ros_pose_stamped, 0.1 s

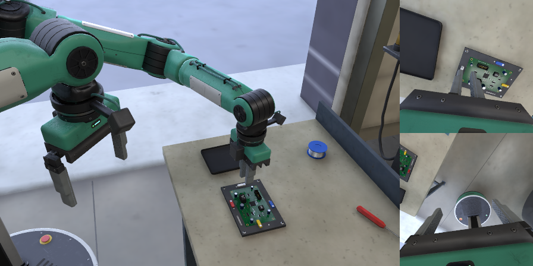R 578 -1 1124, 0 0 -100, 0 -100 0, 110. L 698 357 872, -1 0 -100, 81 -58 -1, 16. Camera 936 -293 1532, -40 69 -61, 87 49 -1
right_pose: {position: {x: 0.5778, y: -0.0014, z: 1.1244}, orientation: {x: 1.000, y: 0.000, z: -0.001, w: 0.001}}
right_gripper: {position: 0.1100}
left_pose: {position: {x: 0.6981, y: 0.3568, z: 0.8720}, orientation: {x: -0.889, y: -0.458, z: 0.004, w: 0.002}}
left_gripper: {position: 0.0162}

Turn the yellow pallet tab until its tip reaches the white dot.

right_pose: {position: {x: 0.5779, y: -0.0015, z: 1.1242}, orientation: {x: 1.000, y: 0.000, z: -0.001, w: 0.000}}
left_pose: {position: {x: 0.7163, y: 0.3354, z: 0.8825}, orientation: {x: -0.806, y: -0.592, z: 0.003, w: 0.005}}
